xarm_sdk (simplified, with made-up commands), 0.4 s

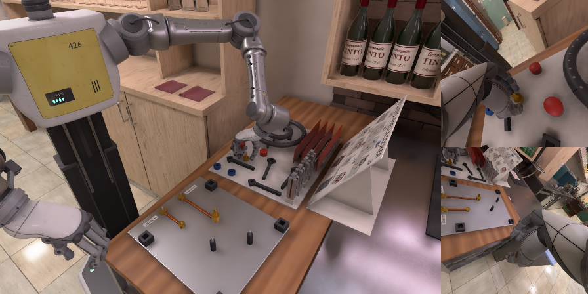R 565 -175 221, 0 -1 -100, 64 77 0, 38, tips 14 24 134, 25 78 135, 6 78 135, -11 78 131. L 398 452 31, 0 0 -100, 92 39 -1, 32, tips 15 -26 134, 25 -75 135, 7 -75 136, -11 -43 71. Base. Camera 990 -165 676, -63 52 -58, 66 75 -5
right.set_servo_cartesian([564.7, -174.7, 220.9, -179.8, 0.3, 140.3])
right.set_gripper_position(314)
right.move_thumb(14.1, 23.6, 134.0)
right.move_index(24.7, 78.0, 135.4)
right.move_middle(6.3, 78.1, 135.1)
right.move_ring(-11.2, 78.2, 131.3)
left.set_servo_cartesian([398.3, 452.1, 30.6, -179.7, 0.0, 112.9])
left.set_gripper_position(265)
left.move_thumb(14.6, -26.5, 133.6)
left.move_index(25.3, -75.2, 135.4)
left.move_middle(7.0, -74.8, 135.6)
left.move_ring(-10.5, -43.4, 71.1)
base.move(0.0, 0.0, 0.0)

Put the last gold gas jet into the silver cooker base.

right.set_servo_cartesian([564.5, -174.7, 221.0, -179.8, 0.3, 140.3])
right.move_thumb(13.9, 23.3, 134.0)
right.move_index(24.7, 78.4, 135.6)
right.move_middle(6.3, 78.4, 135.1)
left.set_servo_cartesian([397.7, 452.1, 24.4, -179.9, 0.0, 112.9])
left.move_thumb(14.5, -26.6, 133.6)
left.move_index(25.3, -75.1, 135.3)
left.move_ring(-10.5, -43.3, 70.5)
base.move(0.0, 0.1, 0.0)
